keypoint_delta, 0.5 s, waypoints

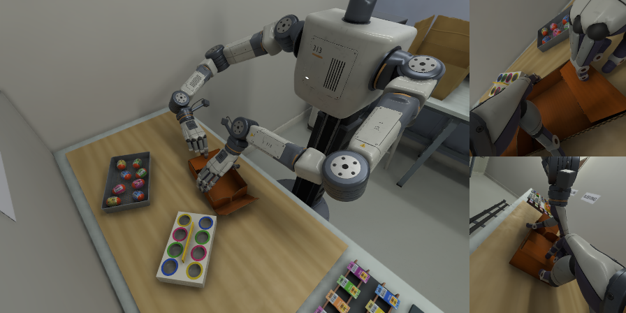R -112 619 621, 19 93 -32, 46 -37 -80, 15, tips 15 26 124, 15 68 125, 7 44 74, -10 41 66, -21 39 60. L -49 642 518, 3 100 2, 84 -4 54, 96, tips 14 36 106, 21 -124 111, 4 -124 113, -12 -123 111, -29 -117 93. Base. Camera 688, 1 71 70, 100 -2 0

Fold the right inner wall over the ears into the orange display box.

R528515451445501595442532600t500505500i500500500m500500500r500500500l500500500 L501502501498501500499499499t502497502i499500500m500498500r500501500l499499499 B500499500
